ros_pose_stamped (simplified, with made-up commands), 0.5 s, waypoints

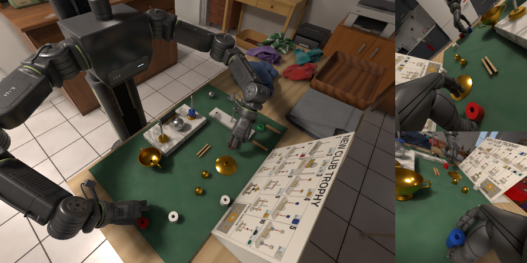R 530 -319 38, -21 21 -96, 70 71 0, 39, tips 13 13 104, 20 66 105, 5 65 105, -8 34 55, -18 33 50. L 623 98 61, 0 0 -100, -26 97 0, 54, tips 12 -5 105, 20 -72 106, 5 -72 105, -8 -34 55, -18 -33 50. Base. Camera 777 -321 657, -39 47 -79, 74 67 3
right_pose: {position: {x: 0.5299, y: -0.3190, z: 0.0376}, orientation: {x: -0.377, y: -0.914, z: -0.055, w: 0.139}}
right_gripper: {position: 0.0394}
right_thumb: {thumb_x: 0.0128, thumb_y: 0.0131, thumb_z: 0.1044}
right_index: {index_x: 0.0197, index_y: 0.0655, index_z: 0.1055}
right_middle: {middle_x: 0.0055, middle_y: 0.0646, middle_z: 0.1048}
right_ring: {ring_x: -0.0083, ring_y: 0.0339, ring_z: 0.0552}
right_little: {little_x: -0.0182, little_y: 0.0330, little_z: 0.0500}
left_pose: {position: {x: 0.6228, y: 0.0979, z: 0.0607}, orientation: {x: 0.131, y: -0.991, z: -0.001, w: 0.000}}
left_gripper: {position: 0.0543}
left_thumb: {thumb_x: 0.0120, thumb_y: -0.0053, thumb_z: 0.1046}
left_index: {index_x: 0.0201, index_y: -0.0724, index_z: 0.1055}
left_middle: {middle_x: 0.0050, middle_y: -0.0721, middle_z: 0.1052}
left_ring: {ring_x: -0.0083, ring_y: -0.0343, ring_z: 0.0551}
left_little: {little_x: -0.0183, little_y: -0.0326, little_z: 0.0496}
base: {forward: 0.0000, left: 0.0000, turn_left: 0.000}

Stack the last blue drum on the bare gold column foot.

right_pose: {position: {x: 0.5305, y: -0.3191, z: 0.0294}, orientation: {x: -0.377, y: -0.914, z: -0.055, w: 0.138}}
right_gripper: {position: 0.0237}
right_thumb: {thumb_x: 0.0129, thumb_y: 0.0205, thumb_z: 0.1045}
right_index: {index_x: 0.0197, index_y: 0.0548, index_z: 0.1055}
right_middle: {middle_x: 0.0055, middle_y: 0.0569, middle_z: 0.1048}
right_ring: {ring_x: -0.0084, ring_y: 0.0342, ring_z: 0.0548}
right_little: {little_x: -0.0180, little_y: 0.0330, little_z: 0.0501}
left_pose: {position: {x: 0.6227, y: 0.0980, z: 0.0607}, orientation: {x: 0.131, y: -0.991, z: -0.001, w: 0.000}}
left_thumb: {thumb_x: 0.0121, thumb_y: -0.0054, thumb_z: 0.1046}
left_index: {index_x: 0.0201, index_y: -0.0726, index_z: 0.1055}
left_middle: {middle_x: 0.0049, middle_y: -0.0714, middle_z: 0.1053}
left_ring: {ring_x: -0.0083, ring_y: -0.0343, ring_z: 0.0552}
left_little: {little_x: -0.0181, little_y: -0.0325, little_z: 0.0494}
base: {forward: -0.0001, left: 0.0001, turn_left: 0.000}
